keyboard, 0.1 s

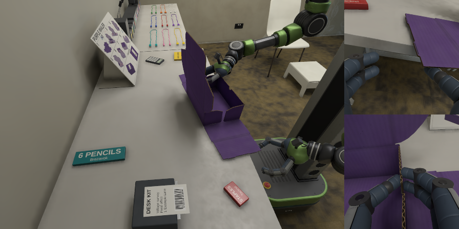R 118 506 784, -90 39 -22, -24 0 97, 0, tips 0 -7 145, 12 7 145, -12 7 145. L 294 583 381, -91 42 -1, -7 -12 99, 66, tips 0 42 141, 12 -41 142, -12 -41 142. Base. Camera 571, -2 68 73, 100 3 0

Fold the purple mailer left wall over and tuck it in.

L> a2 r11 w5 i3 e1 l1 x1
